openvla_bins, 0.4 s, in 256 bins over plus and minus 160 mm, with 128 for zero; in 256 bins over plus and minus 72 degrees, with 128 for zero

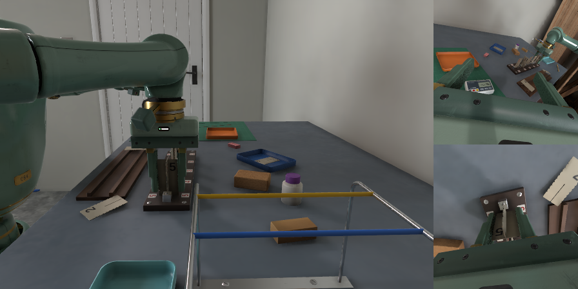R -87 71 507, 0 97 25, -100 1 -4, 36. L -242 -205 1002, 72 29 -63, -66 4 -75, 110. Camera 237, 0 -97 -26

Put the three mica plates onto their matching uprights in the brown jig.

128 128 128 128 128 128 120 128 128 128 128 128 128 255
